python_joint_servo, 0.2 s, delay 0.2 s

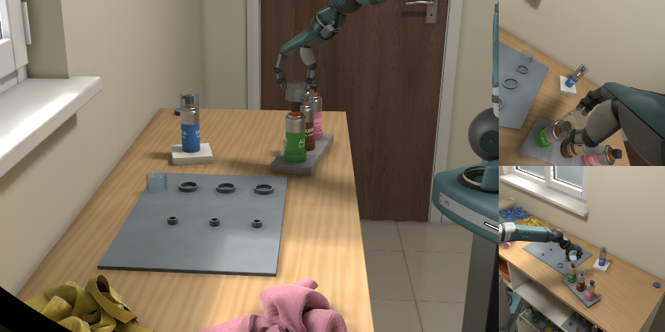R joints 57 -7 115 34 0, 325 -376 1012, 0 0 -100, 55 -83 0, 40, tips 15 19 124, 24 73 125, 6 74 125. Torso joints 473. Base. Camera 1145 991 1411, -42 -83 -35, -89 46 -1
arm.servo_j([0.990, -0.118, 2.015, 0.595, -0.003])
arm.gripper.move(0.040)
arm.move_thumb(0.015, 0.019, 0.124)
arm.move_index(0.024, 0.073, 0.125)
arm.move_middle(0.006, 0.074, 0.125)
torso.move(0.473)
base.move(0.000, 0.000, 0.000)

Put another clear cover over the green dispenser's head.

arm.servo_j([0.993, -0.114, 2.017, 0.594, -0.002])
arm.gripper.move(0.025)
arm.move_thumb(0.016, 0.032, 0.122)
arm.move_index(0.023, 0.067, 0.124)
arm.move_middle(0.006, 0.069, 0.124)
